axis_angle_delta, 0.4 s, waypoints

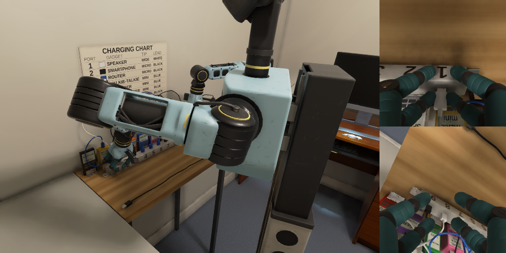R 333 -337 142, 9 2 -100, -24 97 0, 27, tips 19 -22 131, 19 22 131, -19 18 131, -19 -18 131. L 522 -4 41, 36 -17 -92, 37 93 -2, 17, tips 19 16 131, 19 -16 131, -19 -16 131, -19 12 129. Base. Camera 10 636 579, 29 -86 -42, -94 -34 5

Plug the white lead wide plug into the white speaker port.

right position: 0.1 0.1 -0.1; gripper: 2.7; index: 0.0 0.0 0.0; middle: 0.0 0.0 0.0; ring: 0.0 0.0 0.1
left position: 0.0 0.1 -0.2; rotation: 0.42 0.70 0.58 0.4; gripper: 1.6; thumb: 0.0 0.0 0.0; index: 0.0 0.0 0.0; middle: 0.0 -0.7 0.0; ring: 0.0 0.7 -0.2
base: 0.0 0.0 0.1
